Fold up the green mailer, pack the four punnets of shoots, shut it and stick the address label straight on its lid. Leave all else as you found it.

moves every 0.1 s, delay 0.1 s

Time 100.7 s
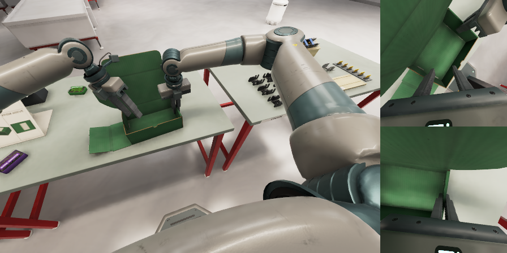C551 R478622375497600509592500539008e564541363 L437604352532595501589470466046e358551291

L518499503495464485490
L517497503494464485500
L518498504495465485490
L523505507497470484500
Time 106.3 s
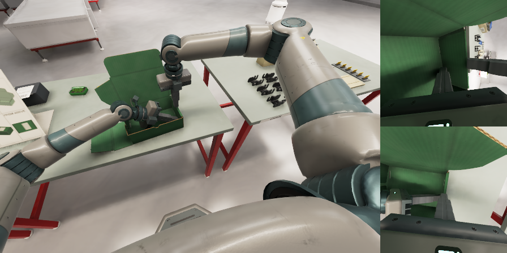C550 R478612377496599509592500540000e565536364 L479630371574558533553419523000e368592289

R502514500 L475475487498501502500
R502502500 L461464484498500503500
R501492500 L454461481497500507500
R501485500501500500514 L453459478495501512500e470452489
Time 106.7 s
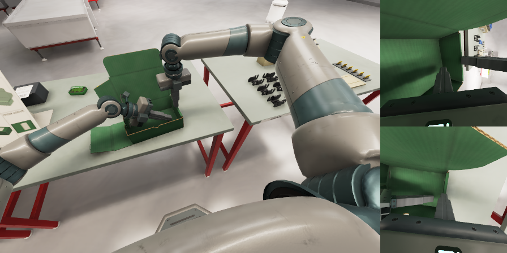C551 R478611376496600508592500540000e565536363 L469622365573561532555421525000e362587284

R502485499501500501507 L453457476493501518500e477442498
R503493498501500500503 L452458476491501521500e484438504
R502512498 L449466478490501522500e487444502
R501528499500500500509 L445475480490501521500
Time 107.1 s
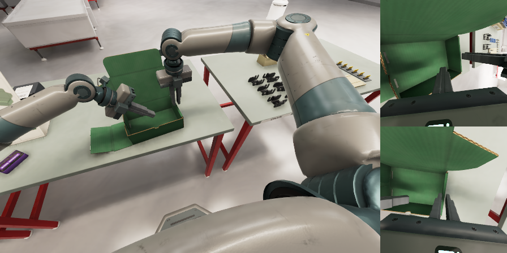C551 R479608376496599509592500540016e566534362 L452607357559576526570436530000e353569281

R500539499e498520502 L439487481491500518500
R500539500 L435494481493500515500
R500526499 L433500481494500514500
R500512499501500500493 L432502481494501513500
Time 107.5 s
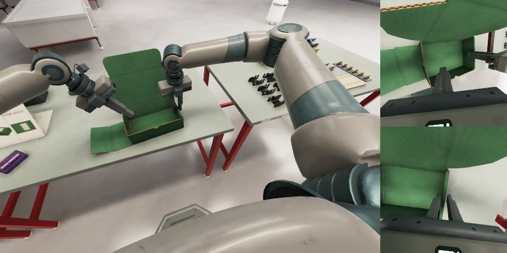C551 R479620376496600509592500540022e565539362 L431603351542589518582455535000e347555277

L434504480494501513500
R501501499501500500489 L435508479494500512500e486490475
L437513477495500511500e485493471
L439517476496500509500
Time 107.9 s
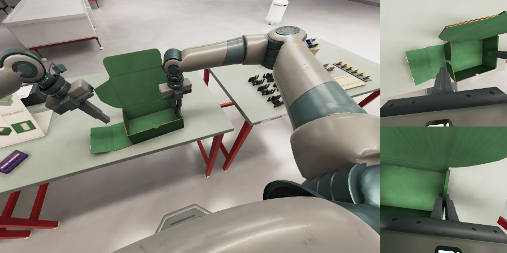C551 R479622376496599510592500540009e565541363 L408605344528595512587469538000e342551268

L442522474496500508500
L446526475497500508500
L453535478497500507500
L462541483498500505500
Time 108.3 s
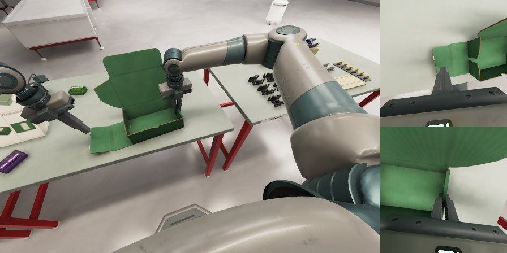C551 R479622376496599510592500540009e565540363 L387612336519598508590479539000e336551256

L477533489
L490517495
hold
hold
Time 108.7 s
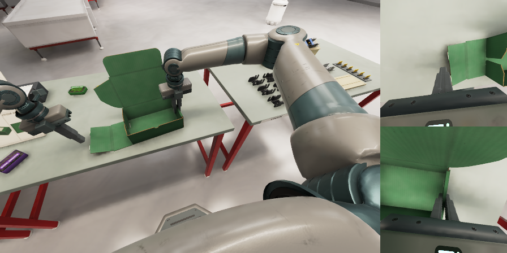C551 R479622376496599510592500540009e566541363 L379622333516598507590482539000e335555250

hold
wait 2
L502499500
hold
hold
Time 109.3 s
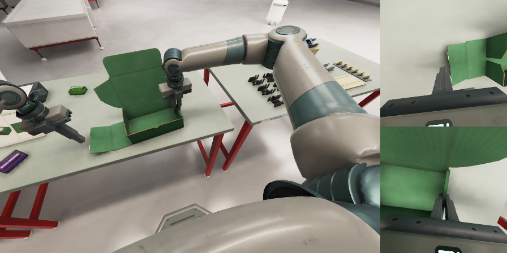C551 R479622376496599510592500540009e565541363 L379622333516598507590483539000e335555250

hold
L500514500
L499528500e502508503
L501530500e503510505
L504518502
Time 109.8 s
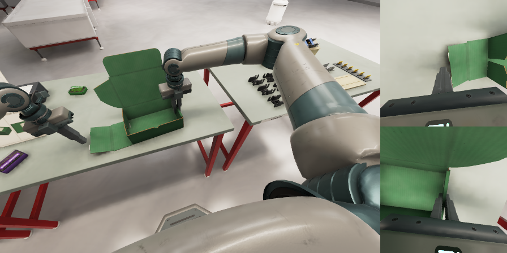C551 R479622376496599510592500540009e565541363 L379627333516598507590483539000e335557250

L509507503
L513502504501500498500
L515497505502500495500
L515492506504500493500
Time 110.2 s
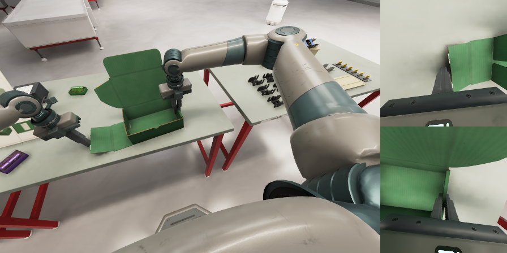C551 R479622376496599510592500540009e565541363 L381632334517598507590482539000e336559251

L517484507504500492500
L521477508503500493500
L527470510
L532466513
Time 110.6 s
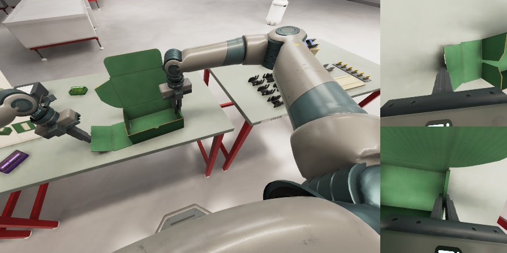C551 R479622376496599510592500539010e566541363 L386628336525596511588473538000e336559251

L536462515
L538460516500500502500
L542460517501500504500e516479541
L545462518502500506500
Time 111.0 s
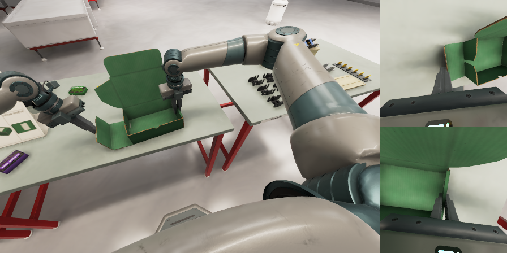C551 R479622376496599510592500539010e565541363 L397615341526596511588472538000e338555259

L548468519502499509500
L548476519501499511500
L544487518501499512500
L538497515501499512514
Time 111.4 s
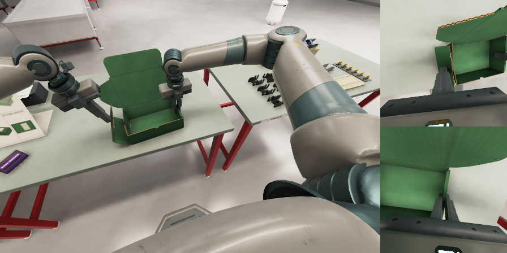C551 R479622376496599510592500540010e565541363 L413604348516598513590480538000e346547276

L527507510499499512510
L518514506498500511525
L512521504497500509500
L511527504497500506540
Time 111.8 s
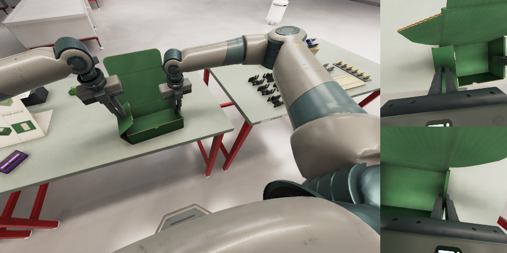C551 R479622376496599510592500540009e565541363 L424605352501599512592494539022e357544290

L509530503498500504530
L507529502499500502511
L502526500e504514503
L497522498500500500484e500511499
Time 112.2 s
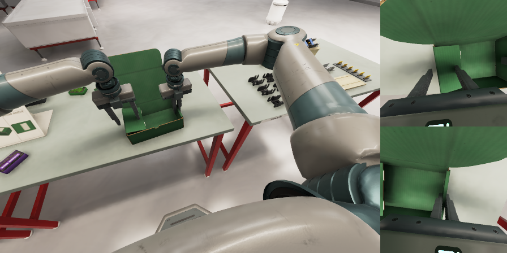C551 R479622376496599510592500540009e565541363 L427615353495599509592501539073e362548296

L493517496e494508494
L491512495500500500477
L491507495
L492502496
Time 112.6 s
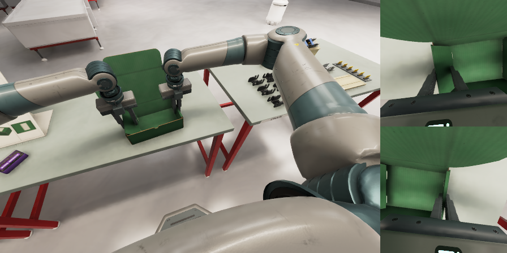C551 R478622376496599510592500540010e565540363 L425621353495599509592501540038e361551295

L494501496
hold
hold
L499499499500500500468
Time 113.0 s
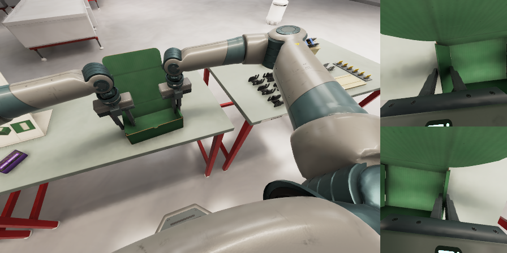C551 R478621376496599510592500540009e565540363 L423622352496599509592500540039e359551293

hold
L497498498
R501500499500500500500 L500498499
hold
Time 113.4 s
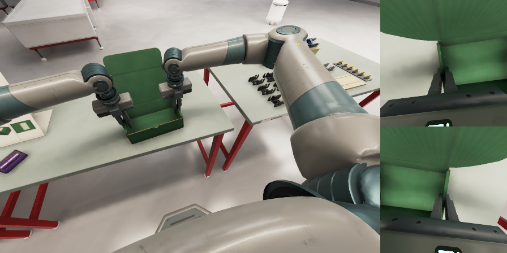C551 R479621376496599510592500540010e565540363 L423622352496599509592500540011e359552292

L501498500500500500496
hold
hold
L501499499
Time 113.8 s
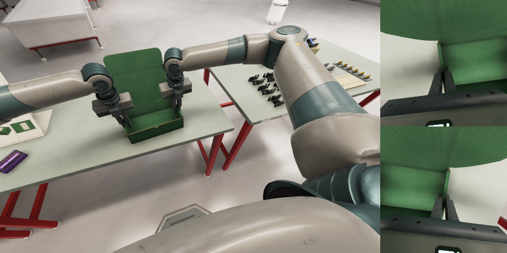C551 R479621376495599510592500540009e566540363 L423622351495599509592501539009e359551293

hold
hold
hold
hold
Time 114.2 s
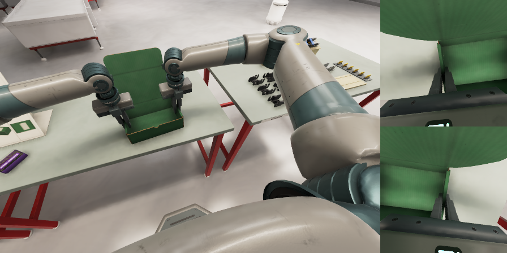C551 R479621376496599510592500540009e566540363 L423622351495599509592501539008e359551293

R499499499
R498495499500500500505
R498475499
R497454498499500501507
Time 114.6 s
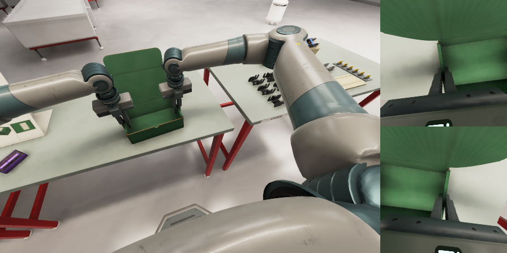C551 R479621376496599509592500540015e565540363 L423622351495599509592501539008e359551293

R491446492496500506500e505478498
R482457484491499513500e510491498
R469475474485499522500e519511498
R459490468480498529500
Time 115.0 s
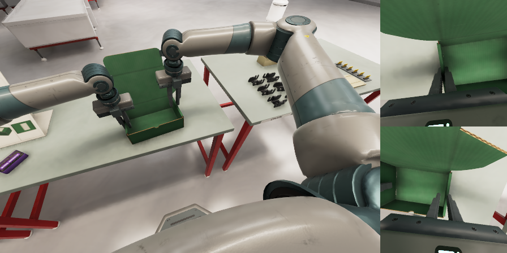C551 R475607373489599505591508540022e567535362 L423623351496599509592500540008e359552293

R453500465479498533500
R451507466480498534494
R451519469482499533500
R450530473485500530494
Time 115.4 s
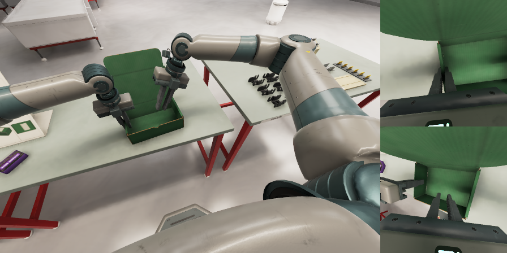C551 R460605362455588482580548535016e574548361 L423623351495599509592501540008e359552292

R450539476488500526500e492570490
R449541477491501521491
R449542476494501515500
R450539476497501509500
